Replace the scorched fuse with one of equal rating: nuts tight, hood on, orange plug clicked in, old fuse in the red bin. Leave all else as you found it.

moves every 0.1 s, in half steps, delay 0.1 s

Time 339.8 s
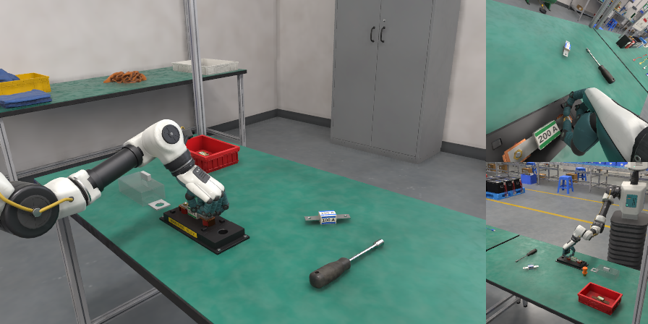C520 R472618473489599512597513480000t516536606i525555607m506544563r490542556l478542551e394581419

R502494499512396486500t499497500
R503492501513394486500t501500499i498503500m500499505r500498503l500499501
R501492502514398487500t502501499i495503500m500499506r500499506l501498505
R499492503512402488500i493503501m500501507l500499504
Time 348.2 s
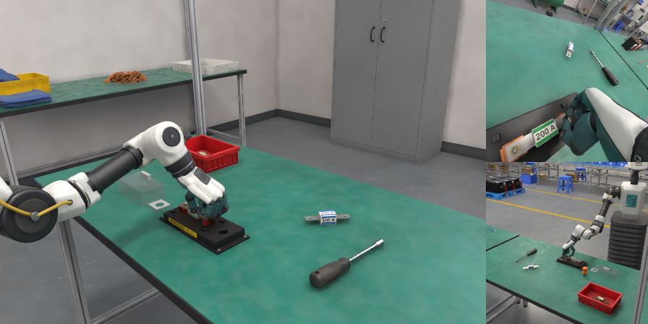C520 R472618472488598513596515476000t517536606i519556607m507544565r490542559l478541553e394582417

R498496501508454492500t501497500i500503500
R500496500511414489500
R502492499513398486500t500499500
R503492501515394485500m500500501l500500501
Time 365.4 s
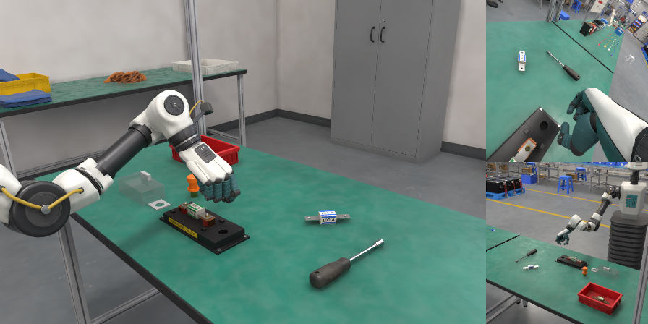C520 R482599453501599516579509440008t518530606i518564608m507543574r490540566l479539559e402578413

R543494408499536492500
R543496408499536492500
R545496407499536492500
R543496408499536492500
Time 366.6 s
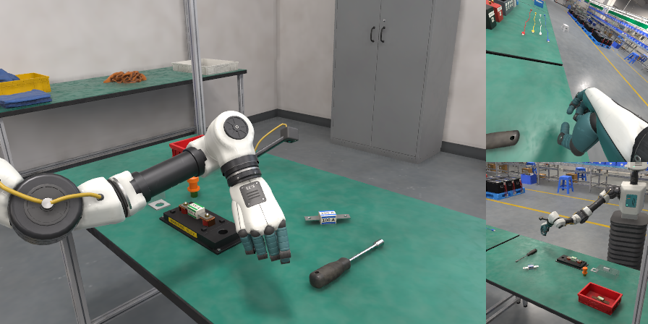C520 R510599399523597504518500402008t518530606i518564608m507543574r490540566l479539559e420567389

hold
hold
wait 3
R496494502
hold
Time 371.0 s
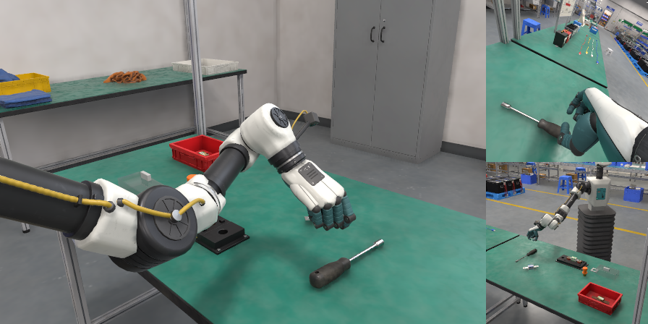C520 R536599424519597515565500424008t518530606i518564608m507543574r490540566l479539559e463567371

hold
hold
Rt500498503i500501502m499500503
Rt500488513i499515514m499503519r500496509l500499503
Rt500473517i501531517m498524541r498509538l501499523
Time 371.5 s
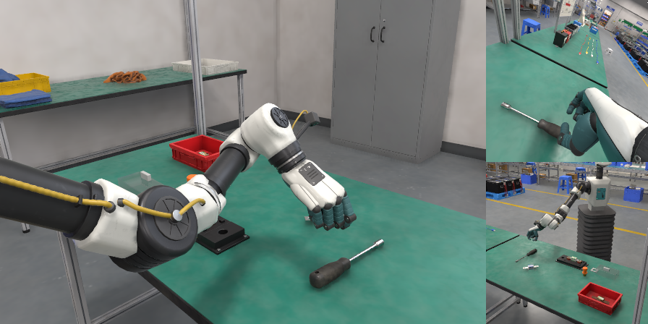C520 R536598424519597515565500424010t518529609i517565610m506543576r490540566l479539559e463567371

Rt499464512i503535511m498547544r496544554l497520545
Rt499474505i504524502m499557529r496562542l491554541
Rt498484500m500533510r499551516l492563517
Rt498493499i501503499m500517500r501524501l496540499
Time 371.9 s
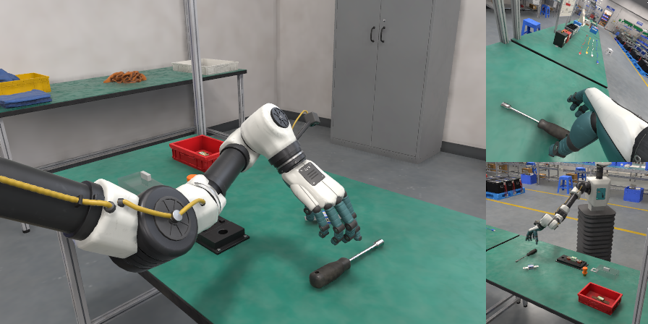C520 R536599424519597516565500424092t517492624i520604625m504595626r486588624l473575609e463567371

Rm500508499r501512498l500518494
Rl501506497
Rr500505499
Rl500502499
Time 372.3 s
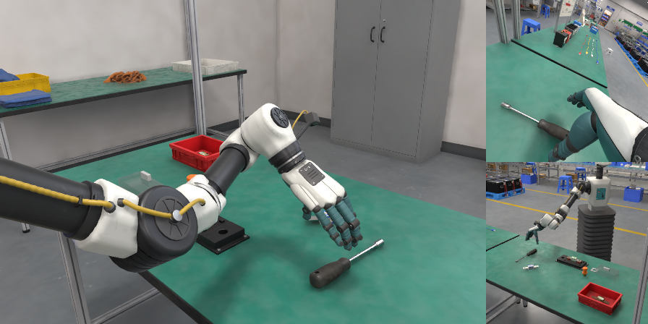C520 R536599424519597515565500424096t515488623i520604625m504606625r487606622l472603603e463567371

hold
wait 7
R499516498t500507501i501497500m500496500r500496500l500498501
R501540497t500517501i501488500m500488500r500488500l500491505
R501564497t500516501i500490500m500487500
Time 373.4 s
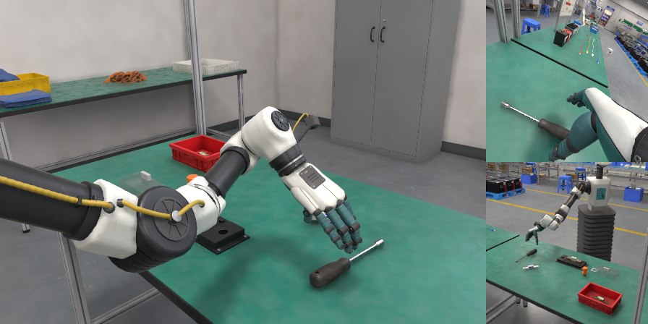C520 R536602424519597516565500424095t515492624i521600626m504604625r488604622l472603603e463567371

R501574497t500513500i500492499m500488500r500489500l501493503
R500564496i500491499m500488500r500489500l501489503
R498546496t500507500i500489500m500488500r500489500l500488502
R498532496t500506500i500499500m500499500r500494500l499496500
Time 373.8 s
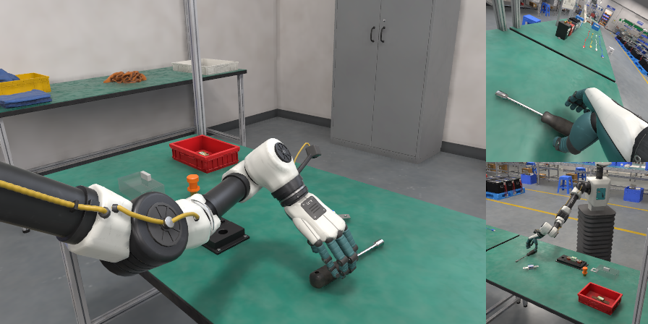C520 R537617423518597515565500424064t515508624i521586625m504587625r488588622l473587610e459570372

R497524499t500518499i500496500m500499500r500495500l500498499
R497520499t500504500m500498500r500496500l500500499
R497514499t501514498i500488499m500492499
R497506497t500493500i500499500m500497500l500499500
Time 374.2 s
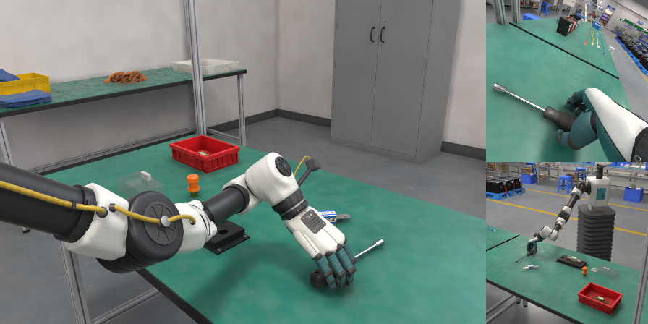C520 R537623424519597515565500424047t515519624i521581625m504583625r488582622l473583609e458570374

hold
R498496496t499491501
Rt500505500i500493500m500494500r500494500l500494500
Rt500512500i500488500m500488500r500488500l500488500
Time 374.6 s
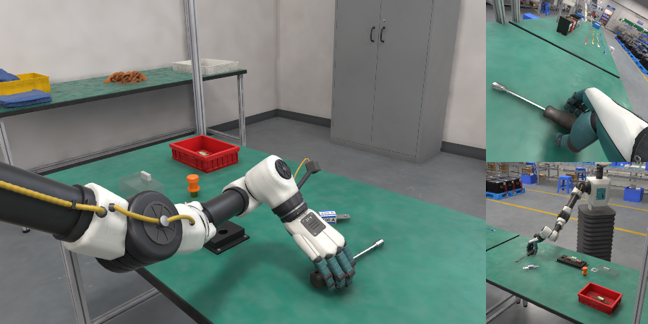C520 R537624423519597515564500424051t515514624i521580625m504580625r488580622l473582609e457570375

Rt500512500i500488500m500488500r500488500l500488500
Rt500510500i500488500m500488500r500488500l500488500
Rt500502500i500495500m500495500r500494500l500495500
Rt501509497i500495498m500498498r500496500l500497500
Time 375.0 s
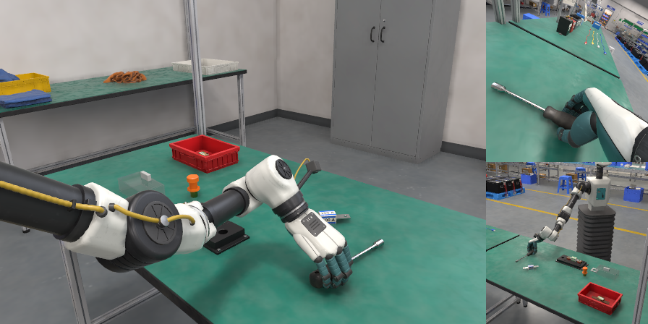C520 R537624423519597515564500424028t515524625i521567626m504568626r488567622l472567609e457570375

Rt502523492i499490496m500496497r500497499
Rt503534487i499485495m500493497r500496499
Rt503531489i499484495
Rt503531489i500481494m501490497r500495498l500498500
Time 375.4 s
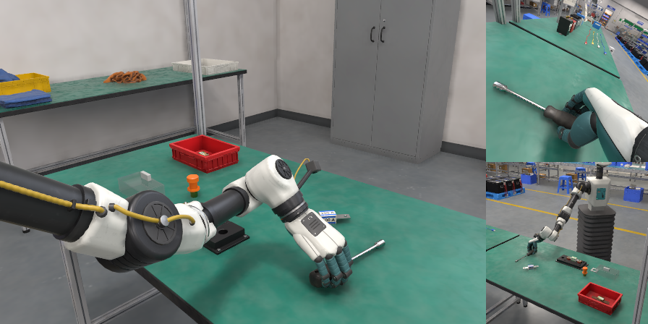C520 R537624423519597515565500424025t516527623i521568625m504568625r487567622l472566609e457570375

hold
Rt502530488
Rr501496499
R497492497
R497474497
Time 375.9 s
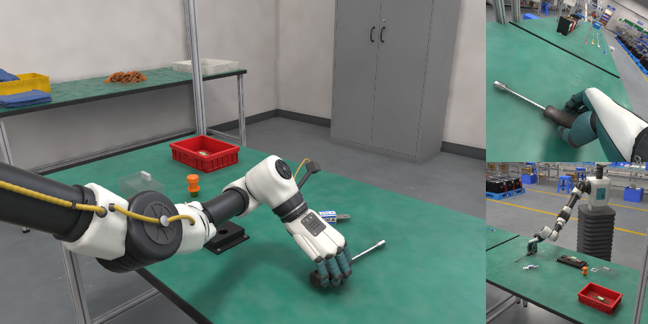C520 R537624423519597515565500424025t516527624i522567625m504568625r488567622l472564609e457570375

R499452498
R499432498
R497420497l500498500
R496408500500494500500
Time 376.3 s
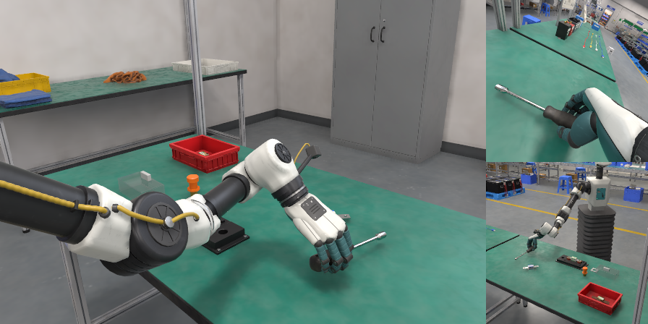C520 R537613424519597516565500424025t516527624i522567625m504568625r488566622l472564609e459570372

R495406504498486501500
R494428511496476502500l501500500
R490460517495468504500
R488478518495462504500
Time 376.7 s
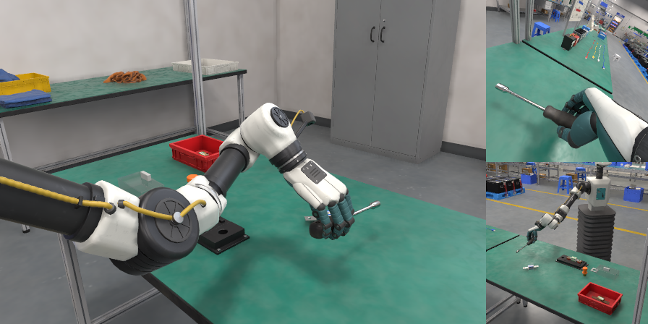C520 R536597426515598516574499433025t517527624i522567625m504568625r488566622l473564609e464567370

R490486517494462502500
R490492517494462502500
R489492520494462502500
R490494517496462502500
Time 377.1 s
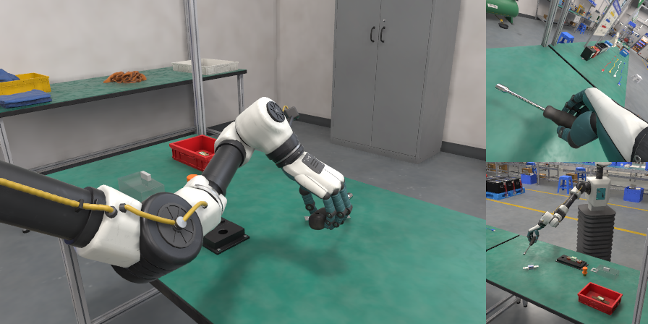C520 R534596430508599514590499457025t517527624i522567625m504568625r488566622l473564609e465568366

R490496517496462502500
R488496518494464502500
R486494519494462501500t500530489l500499500
R486492519496462500500
